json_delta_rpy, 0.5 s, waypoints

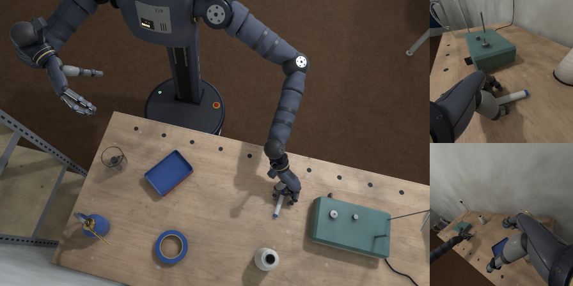R 496 -33 401, -17 82 -55, 98 21 0, 96, tips 15 -12 123, 21 106 124, 4 106 125, -13 107 122, -28 104 102. L 580 606 14, 54 -8 -84, -14 -99 0, 21, tips 16 -21 124, 16 -72 125, 6 -43 74, -10 -40 66, -21 -39 60. Camera 849 396 1153, -35 -8 -93, -24 97 1

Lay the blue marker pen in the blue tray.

{"right": {"position": {"x": 0.6, "y": 0.6, "z": -0.3}}, "left": {"position": {"x": 0.4, "y": 0.1, "z": -1.8}, "rotation": {"roll": 0.0, "pitch": 0.1, "yaw": 0.0}, "grip": 0.02, "thumb": {"thumb_x": -0.8, "thumb_y": -12.2, "thumb_z": -1.4}, "index": {"index_x": -0.1, "index_y": 13.8, "index_z": -1.5}, "middle": {"middle_x": 0.0, "middle_y": 0.0, "middle_z": 0.2}, "ring": {"ring_x": -0.1, "ring_y": -0.1, "ring_z": 0.7}, "little": {"little_x": 0.0, "little_y": 0.0, "little_z": -0.9}}}
